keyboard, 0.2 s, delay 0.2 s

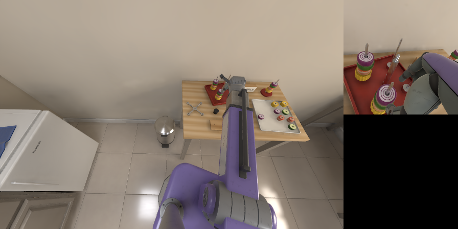R 382 669 620, -19 96 20, 72 0 69, 26, tips 15 15 122, 15 78 123, 7 34 79, -8 30 73, -18 30 64. Base. Camera 810, 0 85 52, 100 0 0

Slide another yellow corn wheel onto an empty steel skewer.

> d45 f4 s15 i1 j1 z4 thumb 0 -2 0 index 0 3 0 ring 0 0 2 little 0 1 1
